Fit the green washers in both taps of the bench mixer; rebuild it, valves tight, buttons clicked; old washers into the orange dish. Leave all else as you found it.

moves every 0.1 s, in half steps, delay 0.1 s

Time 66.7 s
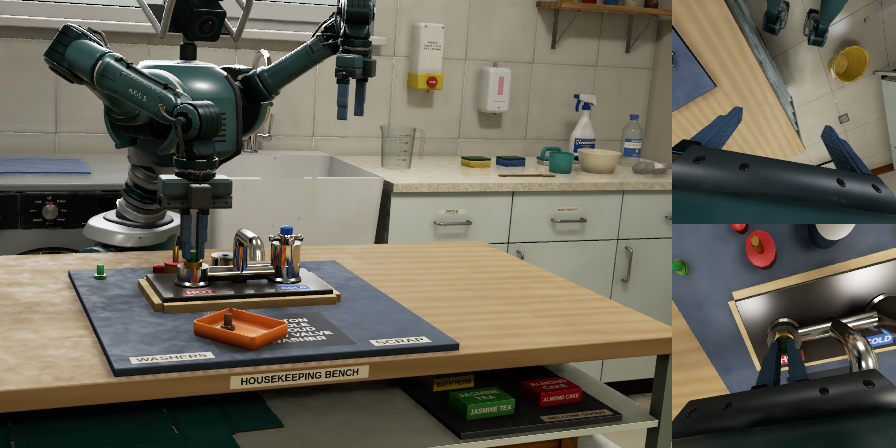C512 R450598629500600500593500537011e391522671 L512551765500600500530500595110e505508838

hold
R500502500500500500540
R500500500500500500540
R500498500500500500538
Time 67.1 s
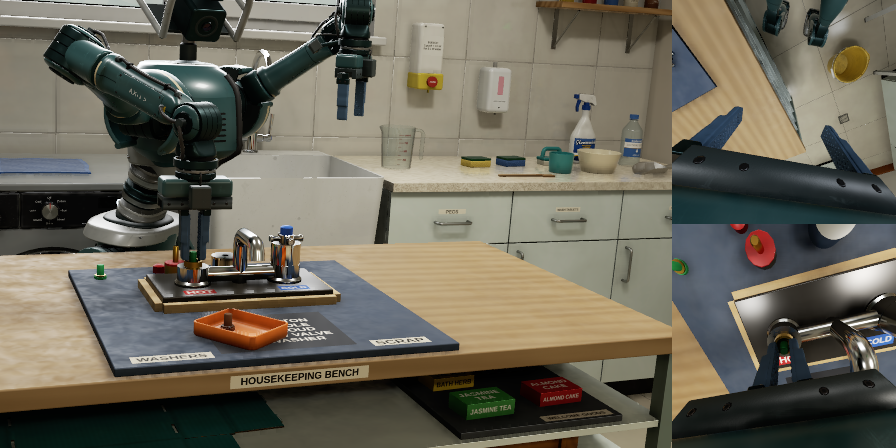C512 R450599629500600500593500537025e391522671 L512551765500600500530500595110e505508838

R501492502
R501472502
R498452507e496472514
R485450534
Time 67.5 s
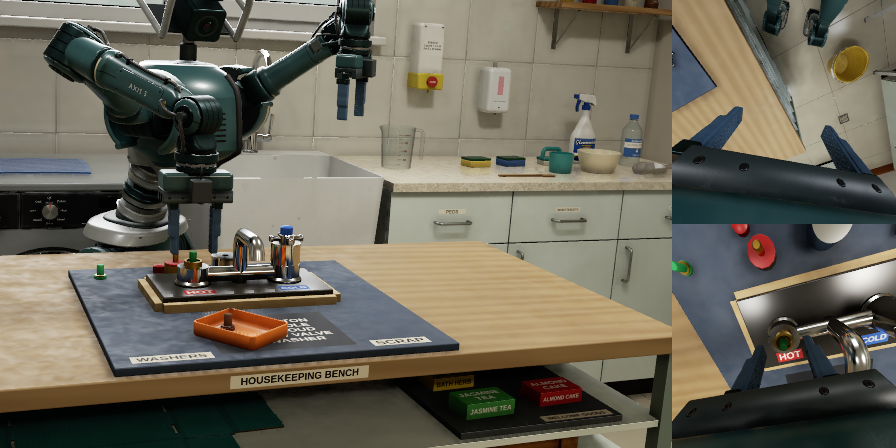C512 R450593630500600500593500537054e390519672 L512551765500600500530500595110e505508838

R472462566
R464482584
R462502591
R463522589
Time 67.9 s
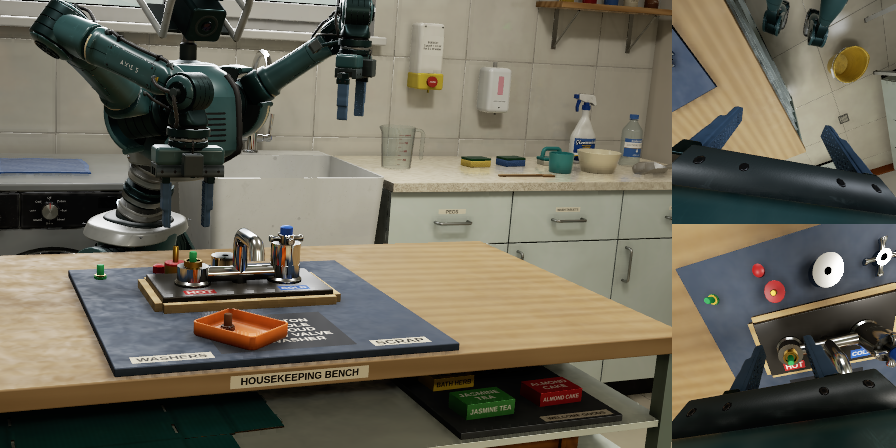C512 R443588647500600499593500537054e379510681 L512551765500600500530500595110e505508838

R468536577e473476533
R479544547
R492544518
R500530503
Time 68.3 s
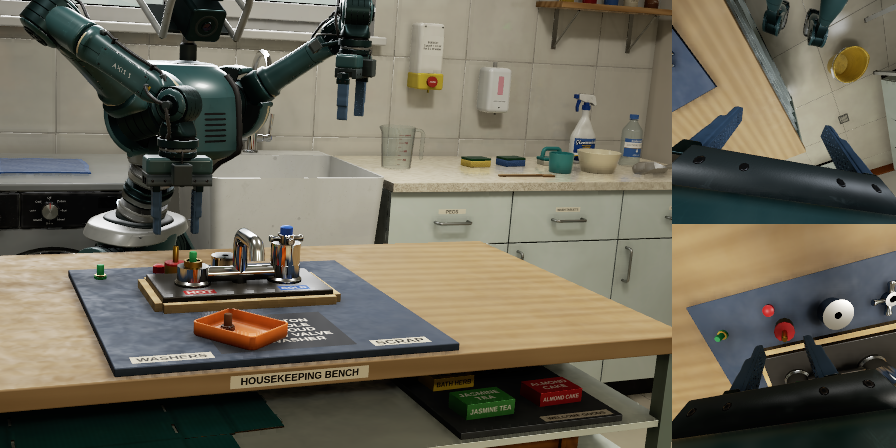C512 R438597658500600499593500538054e376508685 L512551765500600500530500595110e505508838

hold
hold
R500498500
hold
hold
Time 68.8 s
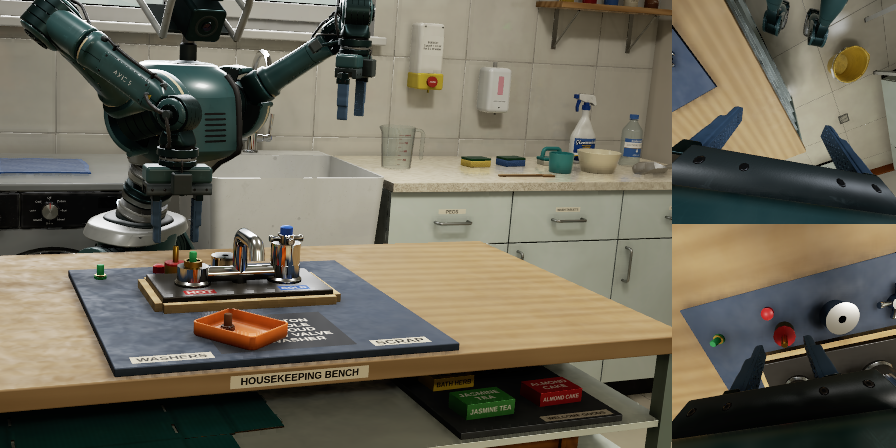C512 R439598658500600500593500538054e376508684 L512551765500600500530500595110e505508838

R500522500
R502544499
R502556499
R499554498
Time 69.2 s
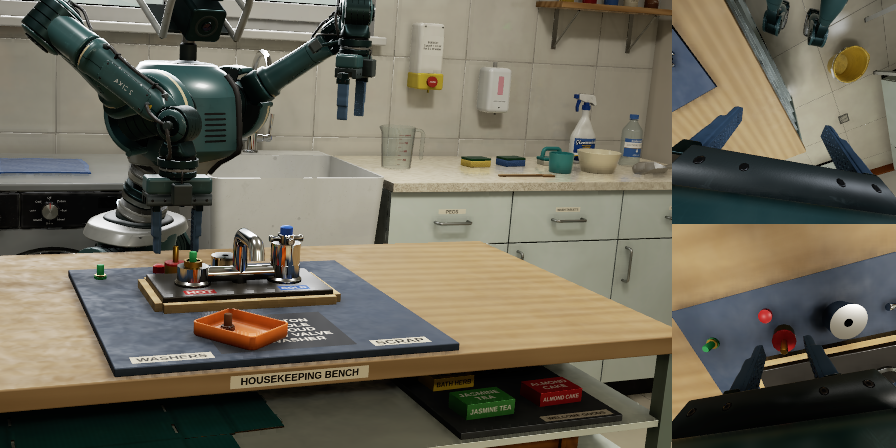C512 R439606657500600500593500538054e378511681 L512551765500600500530500595110e505508838

R500542500
R500528500
R500514500
hold
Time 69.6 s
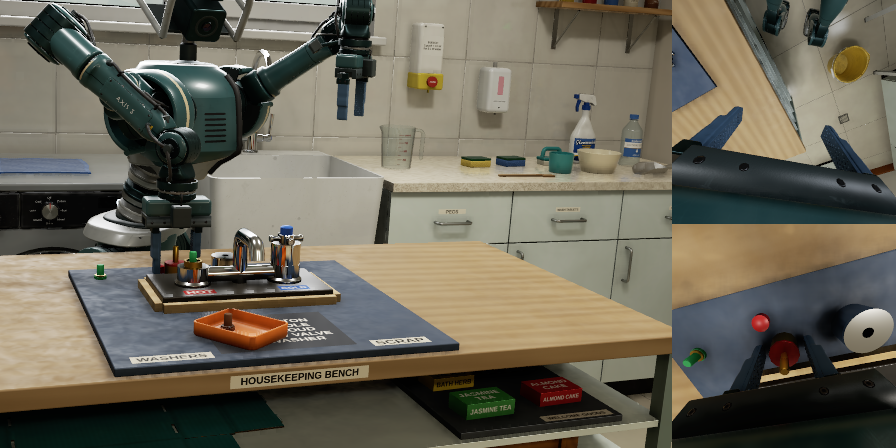C512 R439613657501600500593500537054e380514678 L512551765500600500530500595110e505508838

hold
R500500500501500502460
R500500500501500502460
R500500500500500500460
R500500500500500500460
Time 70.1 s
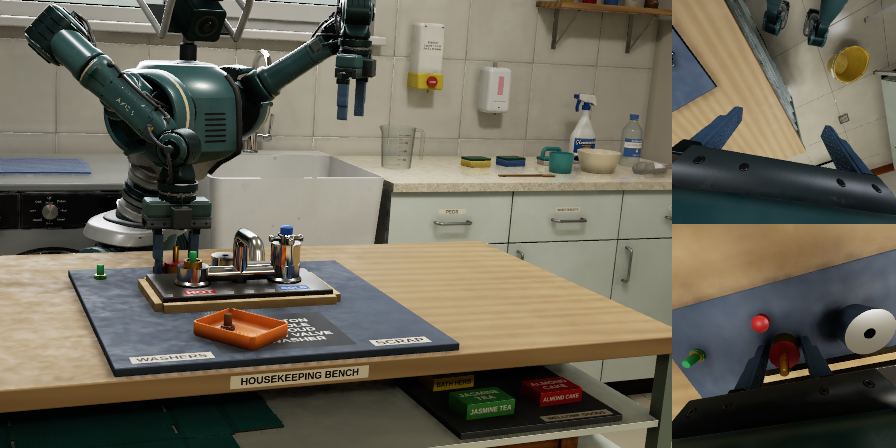C512 R439613657500600500593500537038e380514678 L512551765500600500530500595110e505508838

R500500500500500500490
R500500500500500500490
R500496500500498500490
R500478500500484500500
R502458499500466500500
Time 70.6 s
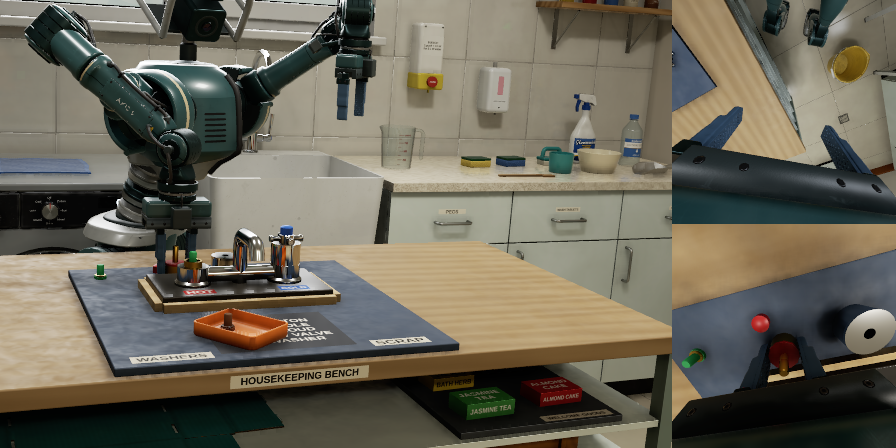C512 R439612657500600500592500539037e379514679 L512551765500600500530500595110e505508838

R503448495500434500500e480492514
R504446489500406500500e478502508
R508448482502394499500e479516500
R510454475502392499500e485526492
